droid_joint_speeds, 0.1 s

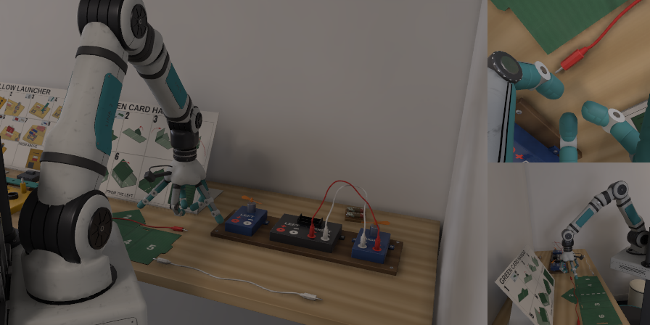R joints -52 24 110 0 46 4, 366 398 53, 0 0 -100, 67 74 0, 26, tips 0 -21 133, 113 -37 129, 12 17 132, -13 17 133, -113 -36 129. Torso joints 544. Base. Camera 42 -788 617, 36 87 -33, 93 -37 3

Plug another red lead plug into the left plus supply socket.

[-0.08, 0.06, 0.06, 0.01, -0.13, -0.01, 0.84, 0.000, 0.000, 0.000, 0.000, 0.000, 0.000, 0.000, 0.000, 0.000, 0.000, 0.000, 0.000, 0.000, 0.000, 0.000, 0.000, 0.000, 0.000, 0.00]
